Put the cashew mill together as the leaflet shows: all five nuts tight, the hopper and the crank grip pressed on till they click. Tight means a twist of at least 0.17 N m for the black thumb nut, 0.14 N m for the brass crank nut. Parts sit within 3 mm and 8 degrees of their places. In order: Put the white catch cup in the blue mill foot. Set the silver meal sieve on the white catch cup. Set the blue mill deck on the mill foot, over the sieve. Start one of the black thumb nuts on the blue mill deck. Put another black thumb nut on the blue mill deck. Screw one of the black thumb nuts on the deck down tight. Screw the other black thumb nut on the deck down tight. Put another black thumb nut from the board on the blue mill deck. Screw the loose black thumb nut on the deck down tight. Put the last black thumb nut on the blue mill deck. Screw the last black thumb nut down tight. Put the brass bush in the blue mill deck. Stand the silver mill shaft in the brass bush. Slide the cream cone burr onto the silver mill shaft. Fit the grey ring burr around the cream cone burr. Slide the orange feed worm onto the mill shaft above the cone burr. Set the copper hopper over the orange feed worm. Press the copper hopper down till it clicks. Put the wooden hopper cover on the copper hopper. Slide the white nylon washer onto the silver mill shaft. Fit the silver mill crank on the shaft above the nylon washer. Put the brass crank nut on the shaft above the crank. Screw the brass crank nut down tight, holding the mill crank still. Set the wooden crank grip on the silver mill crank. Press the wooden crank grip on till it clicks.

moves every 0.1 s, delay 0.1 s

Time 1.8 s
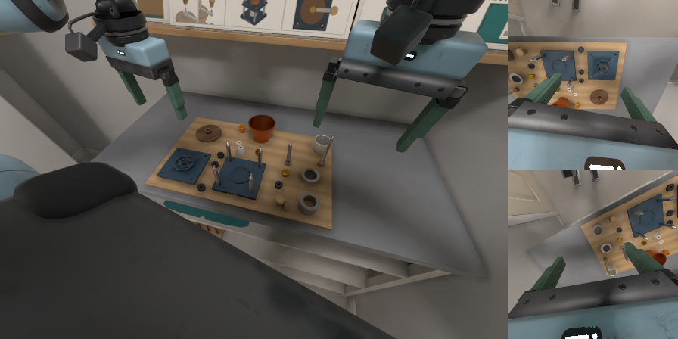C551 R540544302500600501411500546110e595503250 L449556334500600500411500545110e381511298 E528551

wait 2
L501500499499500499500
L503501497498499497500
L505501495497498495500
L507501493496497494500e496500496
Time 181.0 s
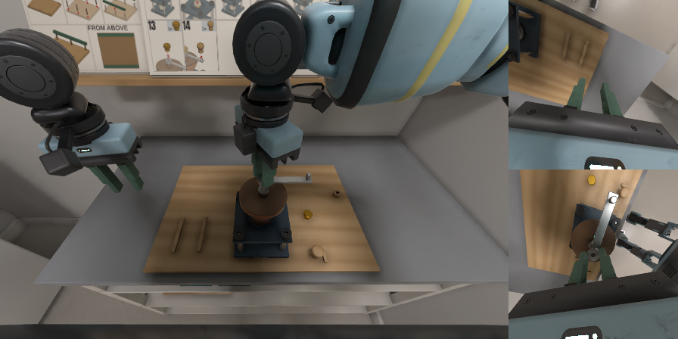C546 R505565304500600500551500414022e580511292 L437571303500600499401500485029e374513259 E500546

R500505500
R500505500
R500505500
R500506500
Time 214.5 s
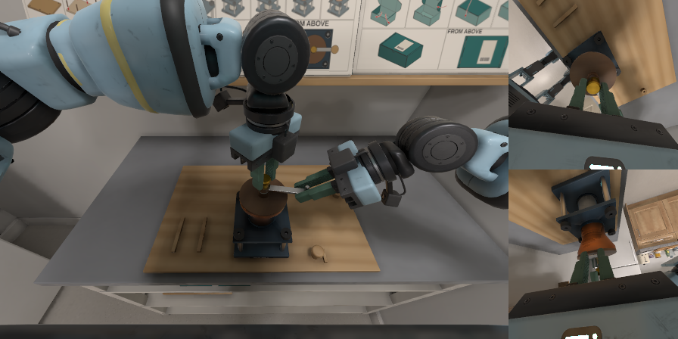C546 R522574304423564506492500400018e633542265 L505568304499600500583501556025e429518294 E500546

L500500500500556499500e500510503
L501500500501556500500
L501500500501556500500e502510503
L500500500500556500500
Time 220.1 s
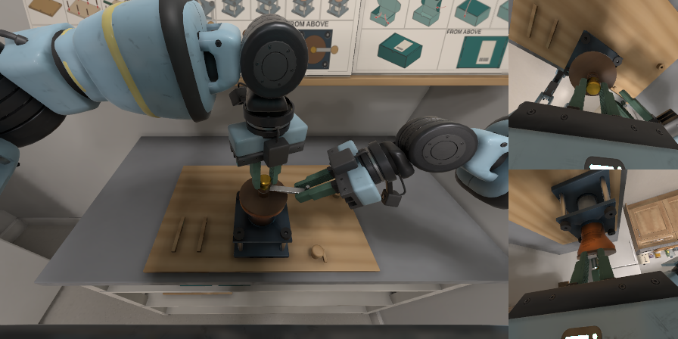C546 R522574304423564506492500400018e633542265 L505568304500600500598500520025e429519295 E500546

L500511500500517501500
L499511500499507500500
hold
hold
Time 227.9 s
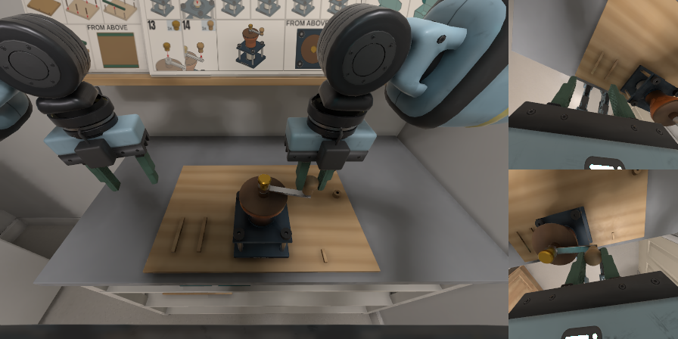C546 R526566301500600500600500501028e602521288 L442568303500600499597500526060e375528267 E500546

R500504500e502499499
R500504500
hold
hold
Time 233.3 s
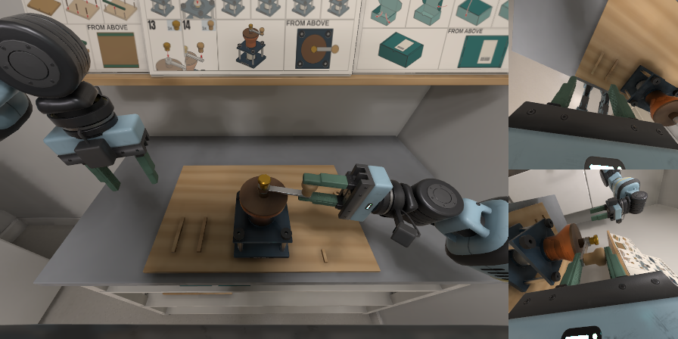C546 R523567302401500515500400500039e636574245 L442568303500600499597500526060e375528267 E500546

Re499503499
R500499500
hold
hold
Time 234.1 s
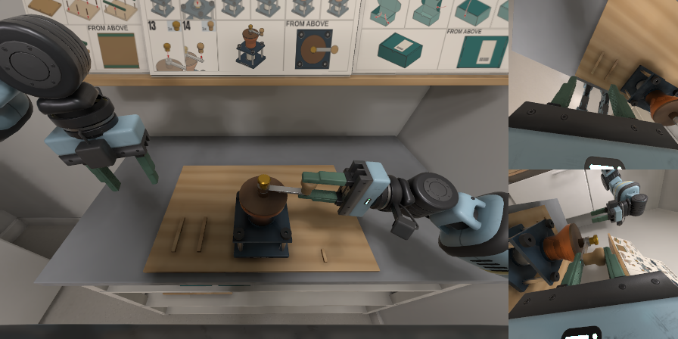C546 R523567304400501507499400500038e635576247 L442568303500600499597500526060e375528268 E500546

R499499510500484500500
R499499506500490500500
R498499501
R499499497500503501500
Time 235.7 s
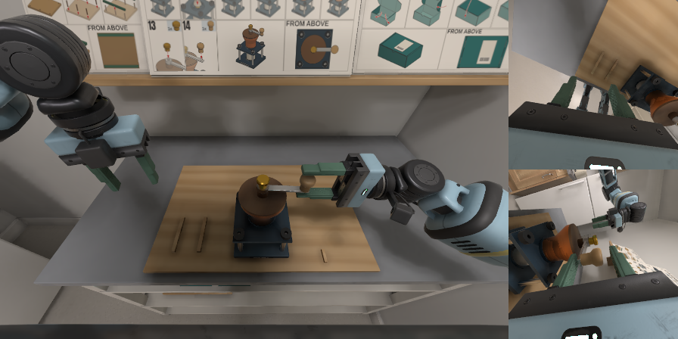C546 R522567305400501499499400500058e631579252 L442568303500600499597500526060e375528267 E500546

R508501500
R520500500
R534498500e509501480
R545495500500500501503e508505474
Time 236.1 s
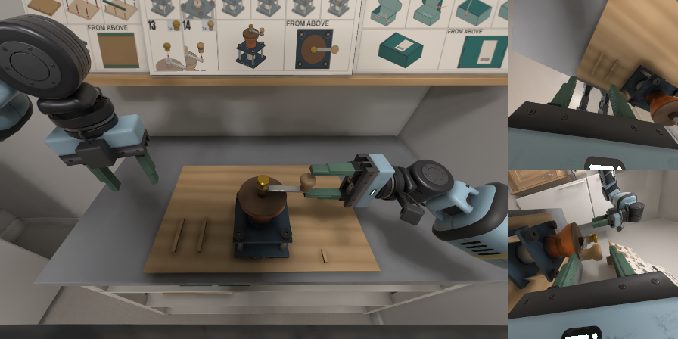C546 R530566305400500499500400500058e634578247 L442568303500600499597500526060e375528267 E500546

R551489500e506505475
R552480500e503506480
R545481500e499510486
R537487500e496512491
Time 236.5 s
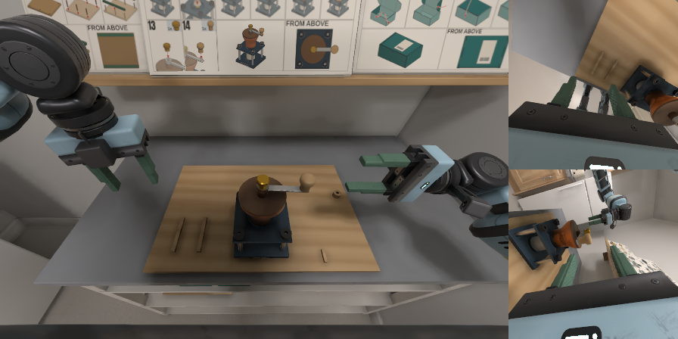C546 R550560305400500499500400500061e636580239 L442568303500600499597500526060e375528267 E500546

R526497500e496510494
R516507500e498507495
R507508500e499504497
R502504500e499501499
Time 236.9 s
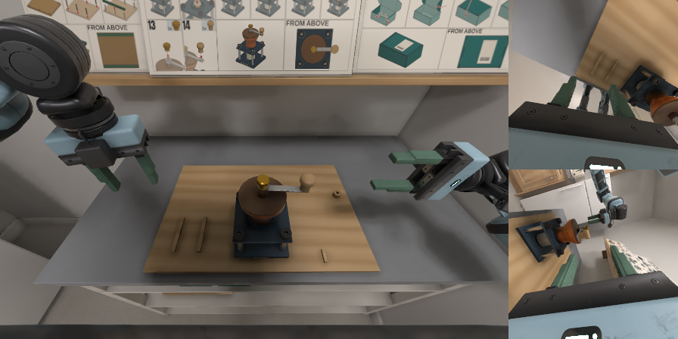C546 R560560305400500499500400500061e635584235 L442568303500600499597500526060e375528267 E500546

Re499500500
hold
hold
hold
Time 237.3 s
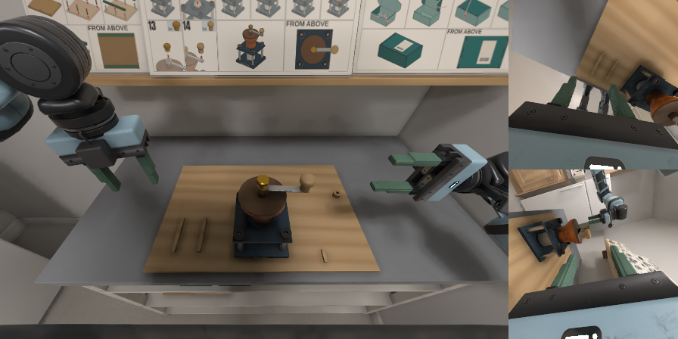C546 R560561305400500499500400500061e635584235 L442569303500600499597500526060e375528267 E500546

hold
hold
hold
hold
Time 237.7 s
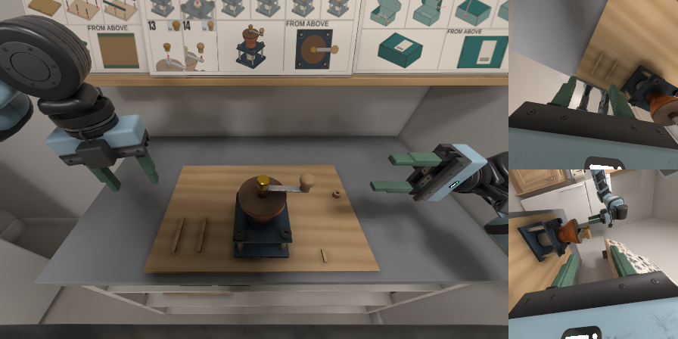C546 R560561305400500499500400500061e635584235 L442569303500600499597500526060e375528267 E500546

hold
hold
hold
hold
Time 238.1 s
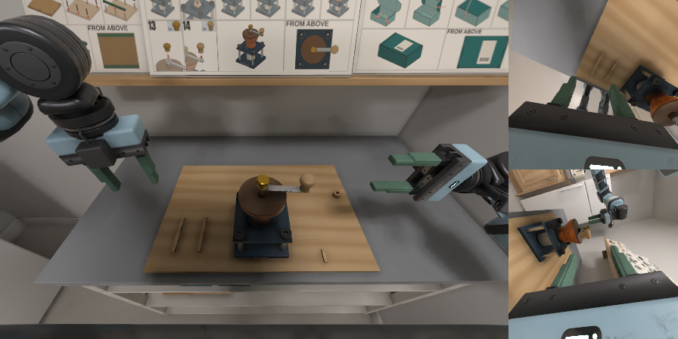C546 R560561305400500499500400500061e635584235 L442568303500600499597500526060e375528267 E500546

done
